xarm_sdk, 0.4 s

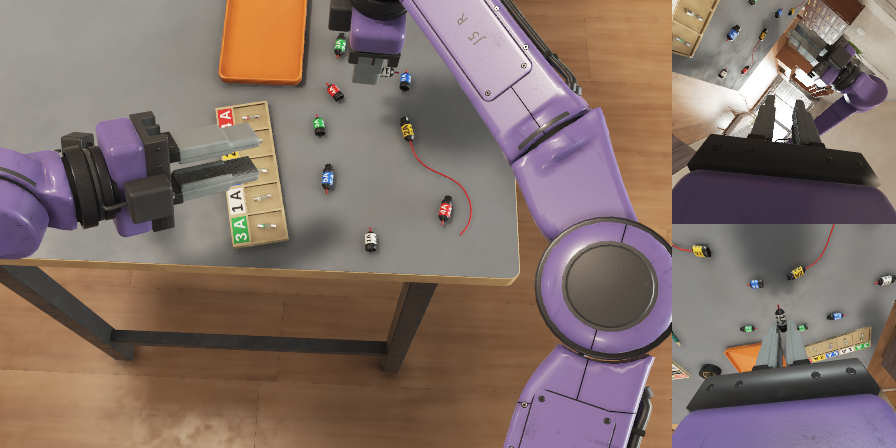R 641 -252 90, 2 7 -100, -99 17 -1, 11. L 512 -117 163, 26 -92 -28, 47 -13 87, 26. Camera 200 -170 769, 36 -4 -93, -11 -99 0
right.set_servo_cartesian([640.8, -252.2, 90.2, -179.5, 4.3, -99.7])
right.set_gripper_position(103)
left.set_servo_cartesian([511.9, -116.9, 163.1, 107.9, 23.6, 23.0])
left.set_gripper_position(237)

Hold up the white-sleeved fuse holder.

right.set_servo_cartesian([611.1, -240.4, 112.1, -172.6, 4.1, -40.6])
right.set_gripper_position(0)
left.set_servo_cartesian([512.0, -116.8, 163.1, 107.9, 23.6, 23.0])
